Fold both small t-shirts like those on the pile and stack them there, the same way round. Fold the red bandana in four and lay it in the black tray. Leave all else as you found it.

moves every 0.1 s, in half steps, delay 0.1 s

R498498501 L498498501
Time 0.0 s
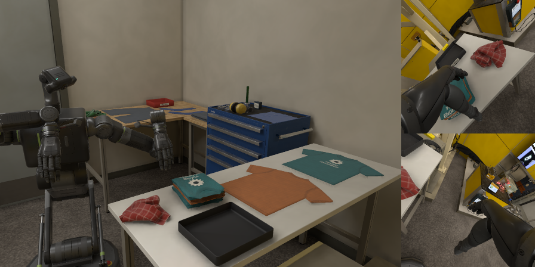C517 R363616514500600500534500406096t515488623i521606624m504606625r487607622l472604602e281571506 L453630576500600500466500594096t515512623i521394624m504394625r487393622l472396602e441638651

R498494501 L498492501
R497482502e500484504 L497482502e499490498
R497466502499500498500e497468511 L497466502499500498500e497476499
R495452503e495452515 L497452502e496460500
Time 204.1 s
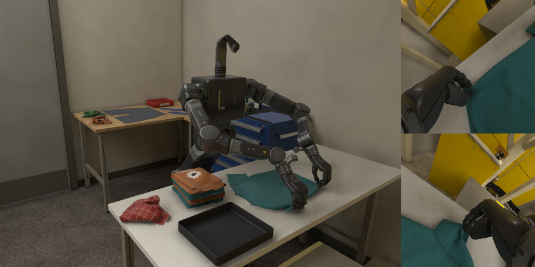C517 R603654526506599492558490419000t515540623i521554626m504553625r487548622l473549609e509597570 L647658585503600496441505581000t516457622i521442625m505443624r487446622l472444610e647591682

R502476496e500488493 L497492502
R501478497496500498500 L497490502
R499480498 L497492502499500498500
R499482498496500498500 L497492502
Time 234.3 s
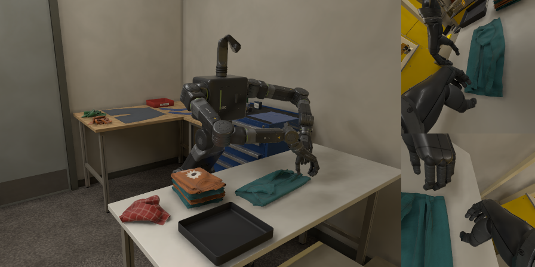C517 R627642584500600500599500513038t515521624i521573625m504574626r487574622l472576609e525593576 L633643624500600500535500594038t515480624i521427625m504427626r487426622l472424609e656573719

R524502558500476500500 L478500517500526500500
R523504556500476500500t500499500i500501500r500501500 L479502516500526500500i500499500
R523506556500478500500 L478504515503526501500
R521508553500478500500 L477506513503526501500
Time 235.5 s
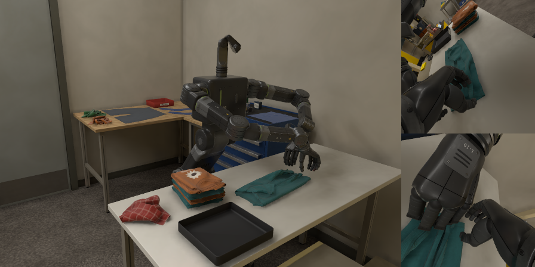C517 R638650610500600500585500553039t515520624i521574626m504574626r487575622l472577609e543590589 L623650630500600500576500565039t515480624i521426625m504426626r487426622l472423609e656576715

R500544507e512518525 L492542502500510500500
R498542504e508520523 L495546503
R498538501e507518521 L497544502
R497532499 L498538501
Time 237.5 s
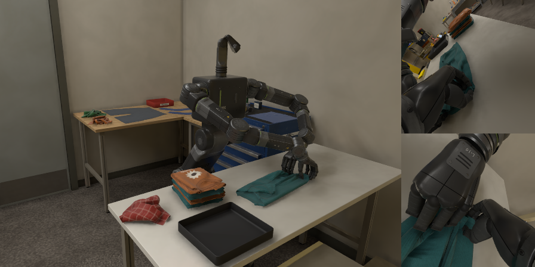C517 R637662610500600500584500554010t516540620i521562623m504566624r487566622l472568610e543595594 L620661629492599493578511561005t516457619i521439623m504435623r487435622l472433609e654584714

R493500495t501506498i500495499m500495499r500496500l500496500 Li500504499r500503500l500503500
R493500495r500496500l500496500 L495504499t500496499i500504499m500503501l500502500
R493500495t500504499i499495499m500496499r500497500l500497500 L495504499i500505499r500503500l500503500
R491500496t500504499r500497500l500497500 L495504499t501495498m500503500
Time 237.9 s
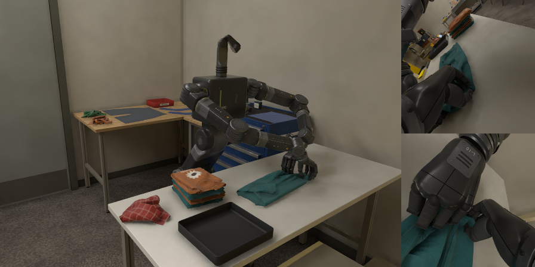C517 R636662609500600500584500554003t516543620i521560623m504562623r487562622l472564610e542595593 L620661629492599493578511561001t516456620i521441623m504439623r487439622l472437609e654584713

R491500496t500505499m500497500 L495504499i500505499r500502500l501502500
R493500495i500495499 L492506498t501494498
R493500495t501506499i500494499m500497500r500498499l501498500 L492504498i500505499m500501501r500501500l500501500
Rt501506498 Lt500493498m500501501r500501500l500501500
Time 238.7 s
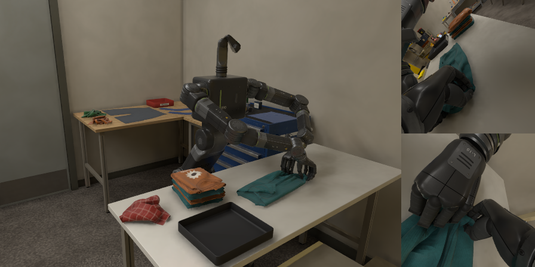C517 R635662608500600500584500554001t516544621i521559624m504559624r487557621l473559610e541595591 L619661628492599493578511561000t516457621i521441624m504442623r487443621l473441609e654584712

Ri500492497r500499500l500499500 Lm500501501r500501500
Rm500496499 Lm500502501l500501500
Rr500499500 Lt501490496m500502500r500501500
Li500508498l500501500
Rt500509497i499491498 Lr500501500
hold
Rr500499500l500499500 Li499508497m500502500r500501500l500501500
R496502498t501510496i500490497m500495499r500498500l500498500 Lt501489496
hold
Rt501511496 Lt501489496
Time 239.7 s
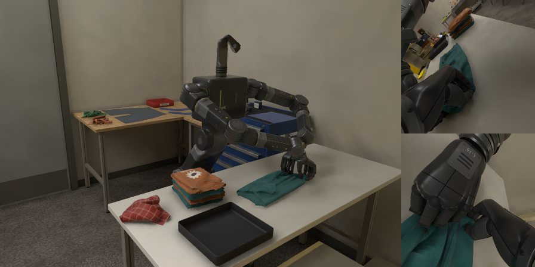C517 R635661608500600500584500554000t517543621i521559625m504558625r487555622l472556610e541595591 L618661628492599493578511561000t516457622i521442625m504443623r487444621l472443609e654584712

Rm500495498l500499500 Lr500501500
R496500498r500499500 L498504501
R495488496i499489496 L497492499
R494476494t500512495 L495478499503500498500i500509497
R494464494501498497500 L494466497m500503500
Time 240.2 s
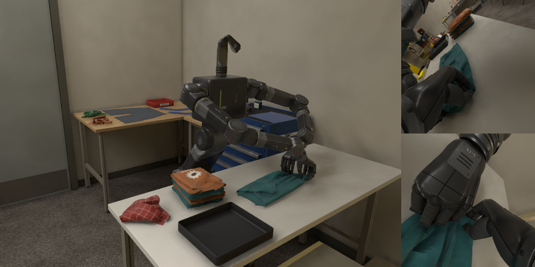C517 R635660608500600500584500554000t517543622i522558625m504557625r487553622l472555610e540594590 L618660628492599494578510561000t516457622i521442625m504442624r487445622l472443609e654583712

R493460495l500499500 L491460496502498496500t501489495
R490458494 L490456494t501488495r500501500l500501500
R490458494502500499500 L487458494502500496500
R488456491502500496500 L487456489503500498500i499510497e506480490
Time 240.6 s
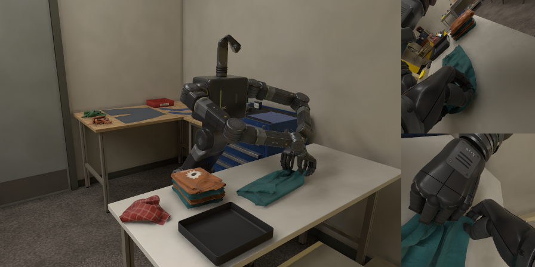C517 R634653607501600501584499555000t517543622i522558625m504557625r487553622l472554610e538593586 L617653627494600495578508562000t516457622i521442625m504443624r487446622l472444609e655580713

R485456490 L484456488503500498500m501503499e506478487
R482456485e482478473 L483456487502498496500e506478487
R482454485502498499500e483476475 L480456486t501487495m500504498r500501500l500501500
R478454482503498498500e481478474 L477454483502500496500
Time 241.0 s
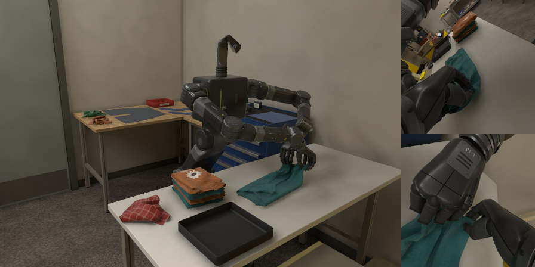C517 R631644604503600502583496555000t517543622i522558625m504557625r487553622l472554610e534588580 L614644624496600497578505563000t516457622i520442625m504443624r487446622l472444609e656575710

R477454481502498496500 L476454482503500498500
R474456478r500499500 L474456478502500496500i500511496
R473456476501498497500 L470456476502498496500
R470456476503498498500 L467456475502498496500
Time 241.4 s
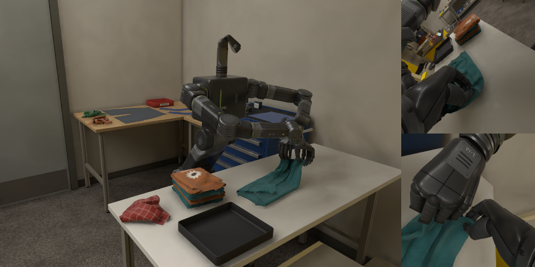C517 R627635599505600503583494556000t517543622i522558625m504557625r487552622l472554610e529585575 L610635620498600499578502563000t516457622i521442625m504444624r487447622l472445609e657573704

R468460472503498498500 L466458473502498496500
R466462469502500496500 L463462473502500496500
R465464467 L461464469502500496500
R460466467502500496500 L460466467502500496500
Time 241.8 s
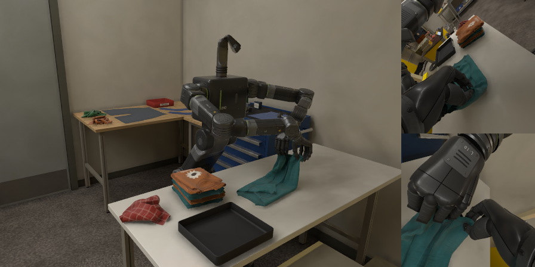C517 R621628594507600505582492556000t517543622i522558625m504557625r487552622l472554610e523583571 L604628615500600501577499563000t516457622i521442625m504444624r487447622l472445609e657571699

R460468467503498498500 L459470466504498495500e493482444
R459474464503498498500 L457472465e488482440
R460476463 L454476464502500496500e487480438
R457482460501498497500 L454480464502500496500e483490438
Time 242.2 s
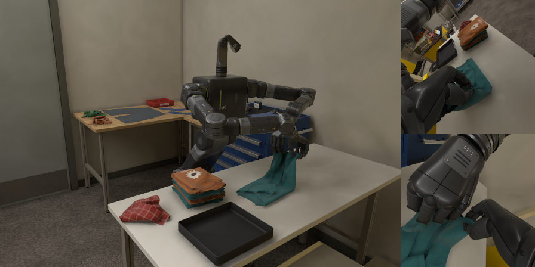C517 R613622586509599507582489557000t517543622i522558625m504557625r487552622l472554610e513581566 L595622607503600503577496564000t516457622i521442625m504444624r487447622l472445609e655566684

R455486461502498496500 L453486462504498495500e479492436
R456488459 L453488462502498496500e479488439
R457494460503500498500 L453494462502500496500e476490438
R457498460501498497500 L453498462502500496500
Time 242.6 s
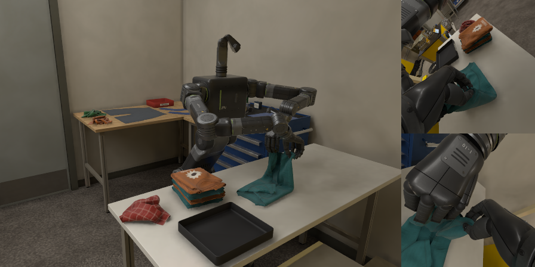C517 R605621578511599508581487557000t517543622i522558625m504557625r487552622l472554610e505582563 L586621600506600506576492564000t516457622i521442625m504444624r487447622l472445609e651564672

R457498460502498496500 L455500461502498496500
R458508462e462502494 L456508463502498496500
R458512462503500498500 L456510463502500496500
R461514465501498497500 L457514465502500496500
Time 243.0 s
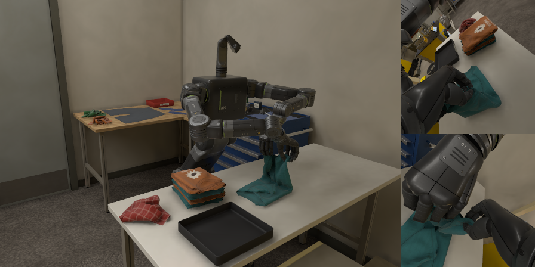C517 R596622570513599510580484558000t517543622i522558625m504557625r487552622l472554610e497583562 L578622592508599508576488564000t516457622i521442625m504444624r487447622l472445609e644564660

R461518465501498497500 L459518468502498496500
R463522468501498497500 L461522469502498496500
R466526469 L462526471502500496500
R468528472503500498500 L465528472501500495500
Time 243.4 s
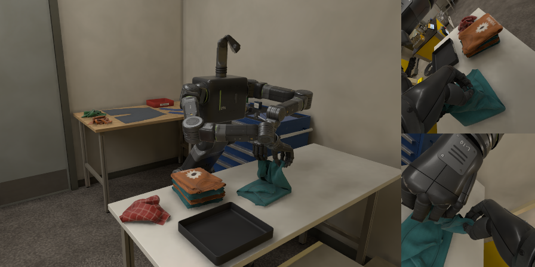C517 R589626563514598511579482559000t517543622i522558625m504557625r487552622l472554610e491585562 L570626585511599511575485564000t516457622i521442625m504444624r487447622l472445609e637567651

R470530471503500498500 L467530475
R472534475501498497500 L471532477501498497500
R474534478501498497500 L472536479502498496500e464512470
R476536482 L475536480
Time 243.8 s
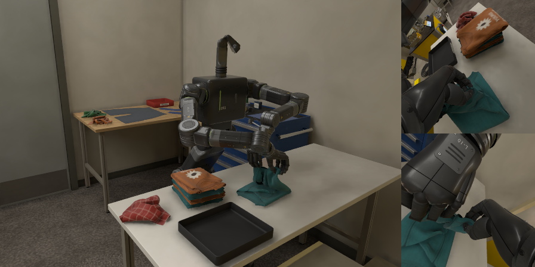C517 R583633558516598513578479559000t517543622i522558625m504557625r487552622l472554610e487589563 L564633580514598512574482565000t516457622i521442625m504444624r487447622l472445609e629570644

R477536481501500497500 L476536482502500496500
R481538483501500497500 L480538486
R485538486501498497500e499512505 L481538488502500496500
R487538489502498499500e504512507 L486538487
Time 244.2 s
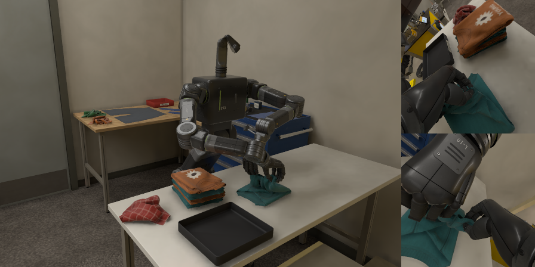C517 R579641554518597514578477559000t517543622i522558625m504557625r487552622l472554610e486592565 L560641576516598514573479565000t516457622i521442625m504444624r487447622l472445609e623573640

R488538491e504514507 L486538492501498497500
R489538493501500497500e504516507 L489538493501498497500
R492536493501500497500 L490536494501500497500
R493534495501500497500 L493534495501500497500e475530493
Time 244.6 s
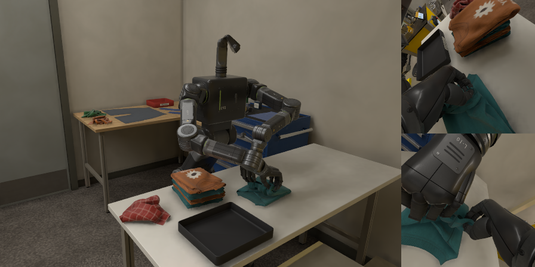C517 R577649552519597515577476559000t517543622i522558625m504557625r487552622l472554610e487595566 L557649574518597516572476565000t516457622i521442625m504444624r487447622l472445609e618577637

R494532497 L494534497501500497500e478540499
R496532498501498497500 L495532499502500499500e479546503
R497528499 L497528499502500499500e481542504
R498516501 L500516500e488526503
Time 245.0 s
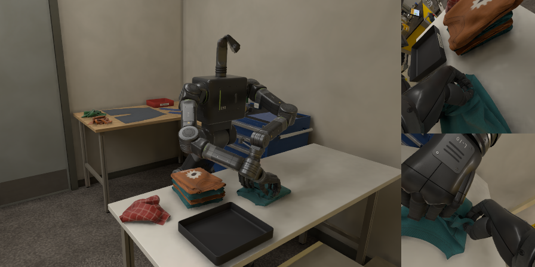C517 R576656550521597516576474560000t517543622i522558625m504557625r487552622l472554610e488598568 L556656573519597517572475564000t516457622i521442625m504444624r487447622l472445609e614585638

L499506503e494514501
hold
hold
R501498502
hold
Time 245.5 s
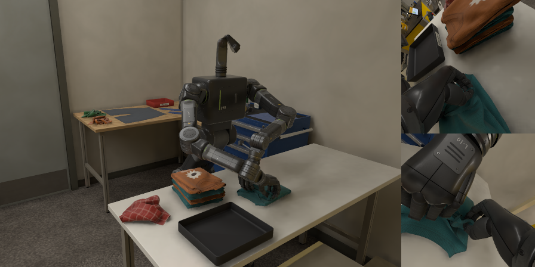C517 R576657550521597516576474560000t517543622i522558625m504557625r487552622l472554610e489598568 L556657573519597517572474564000t516457622i521442625m504444624r487447622l472445609e613587638

hold
hold
hold
R503498505 L503498505
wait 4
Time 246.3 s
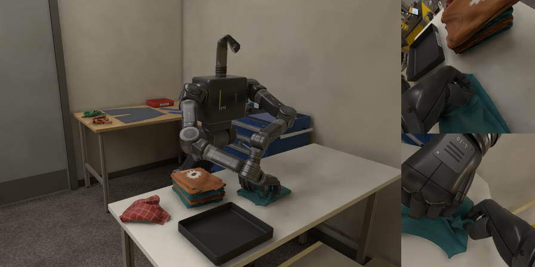C517 R576657551521597516576474560000t517543622i522558625m504557625r487552622l472554610e489598568 L556657573519597517572474564000t516457622i521442625m504444624r487447622l472445609e614587638

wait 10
R500498500 L499498503
R498498501 L496498505e494512501
R497498499 L491500505e492516502
R497500499 L490500506e490520503
R497500499 L491500505
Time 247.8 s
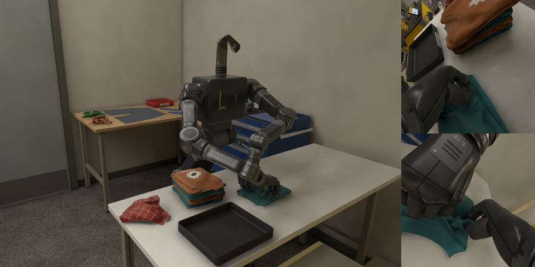C517 R576657550521597516576474560000t517543622i522558625m504557625r487552622l472554610e489598568 L555657574519597517572474564000t516457622i521442625m504444624r487447622l472445609e613590639

R497498499 L494500506
L496498505
L498498504
hold
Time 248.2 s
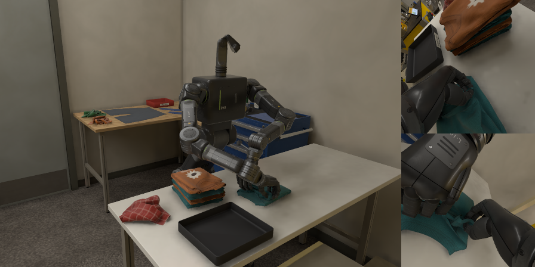C517 R575657550521597516576474560000t517543622i522558625m504557625r487552622l472554610e489598568 L554657574519597517572474564000t516457622i521442625m504444624r487447622l472445609e612590639

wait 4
R502498503498500504500 L501496502498500504500t501488495i499510496m501503499
R502498503493500508500t500510496 L502496503494500506500t500490496i499509497
R502496503492500509500t500506498i499492498m501497499r500502500l500502500 L502496503492498509500t500494498i500507498m500502500r500499500l500499500
R501496502492500509500t499497501i499498499m500501500r500506500l500506500 L499498503490498510500t499503500i500502499m500499500r500495500l500495500
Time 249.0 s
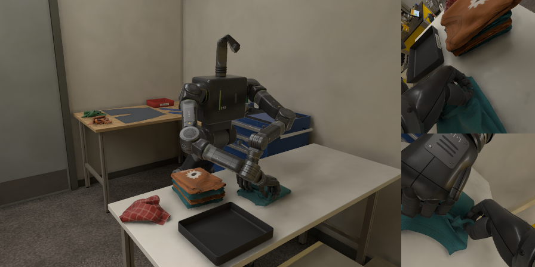C517 R575657550517598514577478560000t517543622i522558625m504557625r487552622l472554610e489597567 L554657574517598515573478565000t516457622i520442625m504443624r487447622l472445609e615591641

R498496501493500511500t498490502i500503500m500504500r500508500l500507500 L498498501490500510500t499510502i500497500m500495501r500492500l500492500
R497498499491500512500t498490502i500502500m500504500l500506500 L498500501492500509500i500498500m500497500r500494500l500494500
R497498499490500510500t499489502i500507501m500506501r500507500l500507500 L497498499492500509500t500511502i500494501m500494501r500493500l500493500
R497498499492500509500t500495500i500503500m500503500r500504500l500504500 L497496499492500509500t500505500i500497500m500498500r500497500l500497500
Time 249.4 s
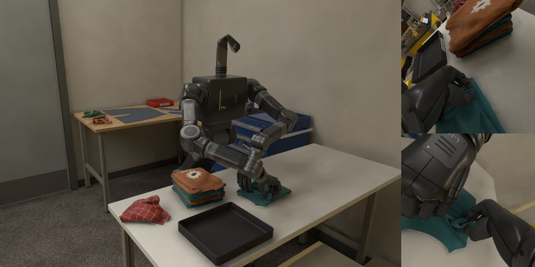C517 R575657549510599508578487561012t515534624i521560625m504561625r487560622l472562610e489595566 L553657573509599509574487567011t515466624i521440625m504440625r487439622l472438609e617594643

R496496500492500509500t500495500i500505500m500505500r500506500l500506500 L497496499492500509500t500506500i500494500m500495500r500495500l500495500
R496496500493500511500 L497496499492500509500
R495496499493500508500 L497498499492500509500
R494496497495500507500 L496498498492500507500t500501500
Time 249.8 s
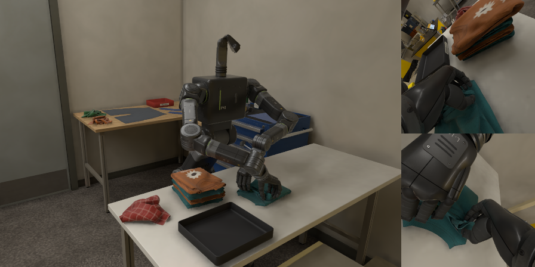C517 R574657548503600502579496562023t515528624i521566625m504566625r487567622l472569610e490593565 L552657572503600503574496567023t515472624i521434625m504434625r487434622l472432609e619596646

R492498493495500507500 L493498495494500506500
R488498491493500508500 L490498494494500506500
R485498490493500508500 L488498491493500508500
R483496487493500508500 L487498489493500508500
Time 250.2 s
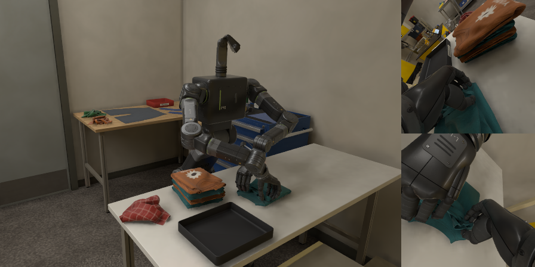C517 R572657546498600499579502562024t515528624i521566625m504566625r487567622l472569610e489592565 L551657571499600499574502567024t515473624i521433625m504434625r487434622l472432609e618598647

R481496483493500508500 L483498487492500507500
R477498481494500506500 L479500484494500506500
R469502478496500505500 L475502480494500506500
R466502478t500499500i500501500 L471502477t500501500m500499500r500499500l501499500
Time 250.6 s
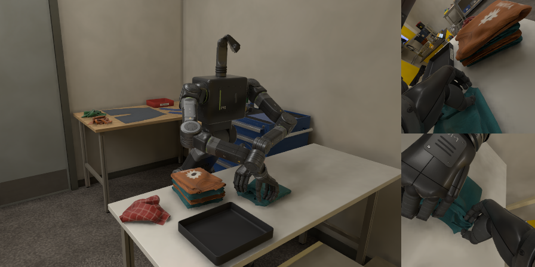C517 R567657542493600495578509561024t515528624i521566625m504566625r487567622l472569610e488590564 L547657567494600495574508567024t515473624i521433625m504434625r487434622l472432609e615600646

R475500484 L478500485
R488496491t500498500i500501500m500502500r500501500l500502500 L489494493t500502500i500499500m500498500r500498500l500498500
R497490499i500501500 L498488501t500501500
R501484502t500498500i500502500m500502500r500502500l500502500e497488495 L502484503502500499500t500502500i500498500m500498500r500498500l500498500
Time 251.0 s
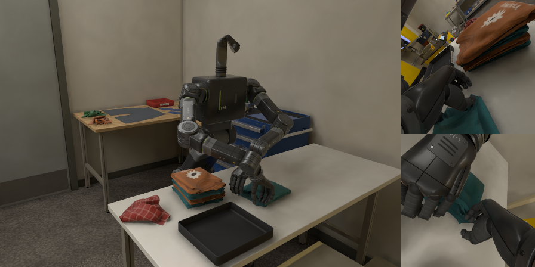C517 R563657539492600494578509561026t515526624i521567626m504567625r487568622l472570610e486590564 L543657564493600494574510567026t515474624i521433625m504432625r487432622l473430609e612600644

R502478503501500497500 L502478503
R499474503t500498500m500501500r500502500l500501500 L499474503501500497500t500502500i500498500l500498500
R498470501i500501500m500501500 L498472501501500497500m500499500r500499500
R499470503502500499500i500501500m500501500l500502500 L499472503m500499500
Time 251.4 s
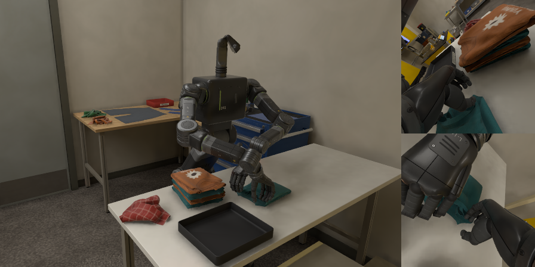C517 R563653539494600495578508561030t515524624i521569626m504569625r487570622l472571610e485588563 L543653564494600494574508567030t515476624i521431625m504431625r487430622l472428609e613598643

R501472502m500501500 L501472502i500499500m500499500l500499500e504480491
R502474503502500499500 L501474502502500499500
L501482502
R499492503
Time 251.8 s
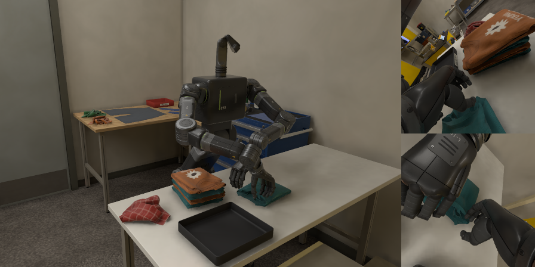C517 R563648539494600496579507561031t515524624i521570626m504570625r487570622l472573610e484586562 L543648564495600496574507567031t515476624i521430625m504430625r487430622l472427609e613594641

hold
hold
hold
R509498511r500501500 L509498511498498501500t500501500r500499500
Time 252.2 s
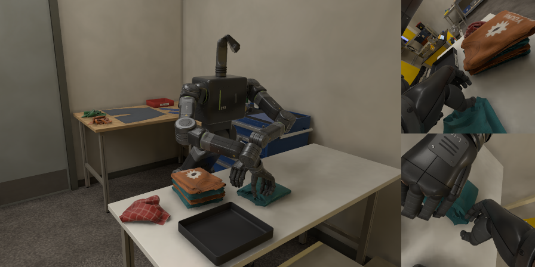C517 R563648539494600496579507562031t515524624i521570626m504570625r487570622l472573610e484586562 L543648564495600496574507567031t515476624i521430625m504430625r487430622l472427609e613594641

R518498520t500499500i500501500m500501500 L515498519i500499500m500499500l500499500
R524498526498498501500 L524498526498496501500
R525496527i500501500r500501500l500501500 L527498526498496501500t500501500m500499500r500499500
R529496530498498501500t501499500 L528498528498494501500
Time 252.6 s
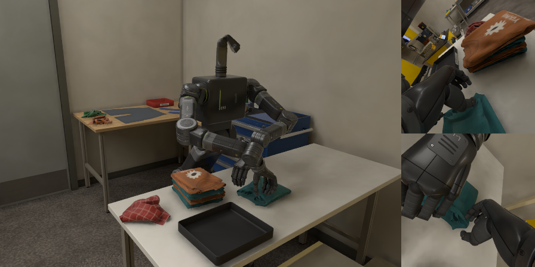C517 R567648543494600495578508562033t514523624i521571626m504571625r487571622l472573610e486586563 L547648568494600494572508568033t515477624i521429625m504429625r487429622l472426609e619595645

R530498531498498501500t501499500i500501500m500501500 L529498530498494501500t500501500i500499500m500499500l500499500
R531498533497498502500 L530496531499494503500
R533498534t500499500i500501500m500501500r500501500l500501500 L532498532499494503500t500501500m500499500r501499500l500499500
R536496535499498503500t500499500 L535498533498494501500
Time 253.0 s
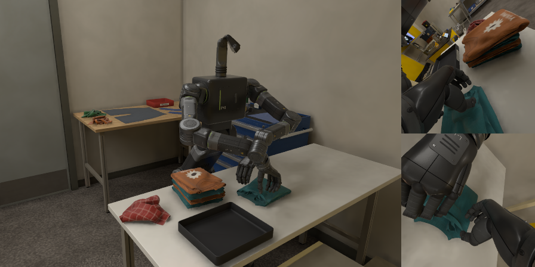C517 R573648549493600494577509563035t515522624i521572626m504572625r487572622l472574610e489587563 L553648573493600493569509571035t514478624i521428625m504428625r487428622l472426609e625596652

R537496536499498503500t500498500i500501500m500501500l500501500e532496500 L536498535498494501500t501502500i500499500m500499500r500499500l500499500
R538496538t500499500e531494501 L536498535497494502500r500499500
R538498538497498502500t500499500i500501500m500501500r501501500l500501500 L537498536497492502500i500499500m500499500r500499500l500499500
R538498538 L537498536499492503500r500499500
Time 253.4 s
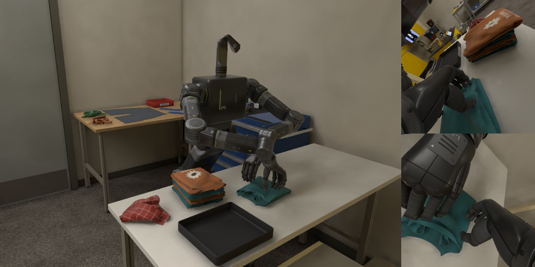C517 R579648555492599493577511564037t515521624i521573626m504573625r487573622l472575610e494587563 L559648579493599491567511574037t515479624i521427625m504427625r488427622l472425609e631597657

R540498537497498502500t500499500i500501500m500501500r500502500l500502500 L540500537499492503500t500501500i500499500m500499500r500499500l500499500
R540498537 L539498535498494501500r500499500
R540498537498498501500t500499500 L539498535498494501500
R541498539499498503500 L539498535498492501500e530494545
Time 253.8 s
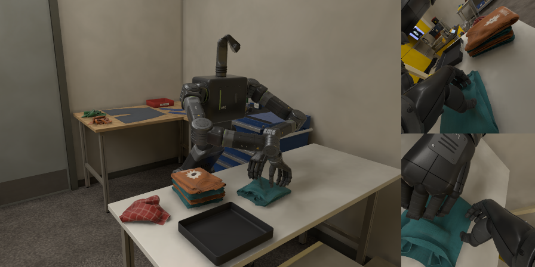C517 R587648562490599491576513564039t515520624i521574626m504574625r487575622l472577610e500587564 L567648586492599490563513577039t515480624i521426625m504426625r488426622l472424609e637598667

R541500536499498503500 L542502538498490501500
R545504539498498501500 L542506538498490501500
R543508540498498501500 L541510536498490501500
R538512534498498501500 L536512530498490501500
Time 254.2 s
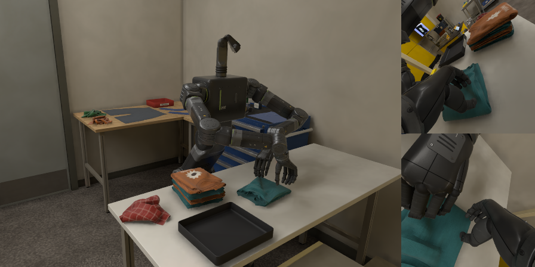C517 R597649570489599491574515565039t515520624i521574626m504574625r487575622l472577610e511588567 L576649594492599488556515581039t515480624i521426626m504426625r488425622l472424609e643598679

R529514527498498501500 L528514525498490501500
R516518516e524502509 L516518516
R508520509 L505522509
R504526502 L502528503
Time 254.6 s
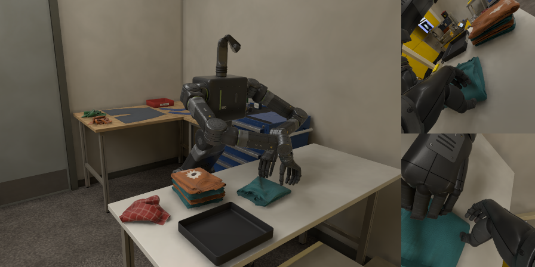C517 R602653574488599490574516566039t515520624i521574626m504574625r487575622l472577610e516589570 L581653597492599486553516584039t515480624i521426625m504426625r488425622l472424609e644599685

R501532502 L501532502
R499534503 L501534502
R499530503 L498530501500498500500
R499520503 L498520501
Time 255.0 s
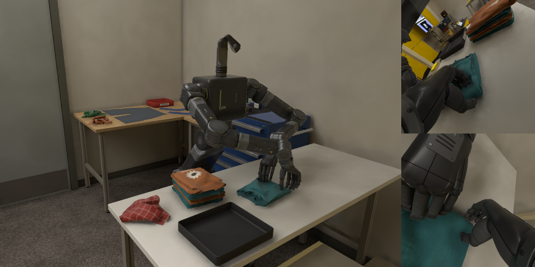C517 R602660574488599490574515566039t515520624i521574626m504574625r487575622l472577610e517592572 L581660597492599487552516584039t515480624i521426625m504426625r488425622l472424609e643602686

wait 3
Ri499501500
Lt500501501
Ri499502500 Lm500499500
Rt500500501i500502500
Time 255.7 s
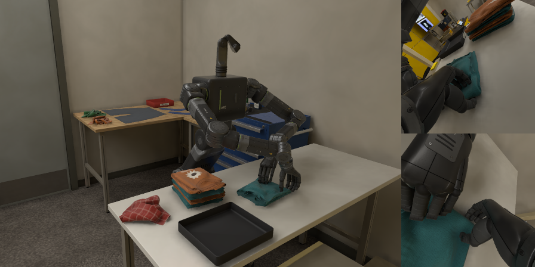C517 R602660574489599490574515566040t515519625i521573625m504574625r487575622l472577610e518593572 L581660597492599487552516584039t515480625i521426625m504426625r488425622l472424609e643603686

hold
Rt500502500i500499500m500498500r500498500l500499500 Lt500499500i500502500m500502500r500502500l500501500
R497500499t500505499i500498500r500493500l500493500 Lt500495500m500501500r500506500l500506500
Rt501511498i500495499m500497499 Lt501489498i500505499m500503499
Rt502519496i500491499m500495499r500495500 L498504501t501481496i500509498m500505499r500504500
Rt502525493i500487497m500493498l500497500 Lt502477493i500513497m500507498r500503500l501503500
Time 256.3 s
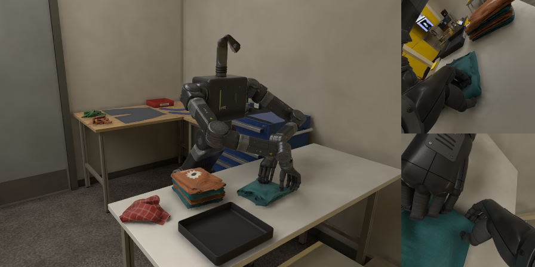C517 R602661574488599490574515566030t515525624i521570625m504571625r487569622l472571610e518593572 L581660597492599487552516584030t516473624i521429625m504428625r488431622l472429609e643603686

Rt501519494m500494499r500497500l500497500 Lt501485495m500506499r500503500
Rt500507498i500495499m500496499r500496500l500496500 Lt500496499i500506499r500504500l500504500
Rt500500501i500498500m500498500r500495500l500496500 Lt500502502m500502501r500504500l500504500
R497500499t499497502i500499501m500499501r500498500l500498500 L498502501t500503502i500503500m500501501
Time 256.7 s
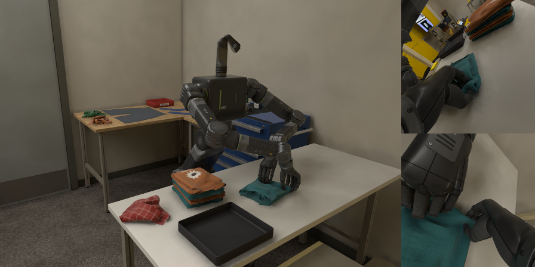C517 R602661574488599490574516566008t517541620i521563623m504565624r487566622l472567610e518593572 L581660597492599486552516584010t516459620i521435624m504433624r488434622l473432609e643603686

Rt498488504i500503502m500501502r500502500l500502500 Lt500500501i500504500m500502501r500502500l500502500
Rt499494502i500502501m500501501r500499500l500499500 Lt500495499i499506500m500503500r500502500l500502500
Rt500502500i500498499m500499499r500497500l500497500 L498502501t501493498i499506499m500504500r500502500l500502500
Rt501511497i500494498m500497499 Lt501487495i499510497m500506498r500503500l500503500
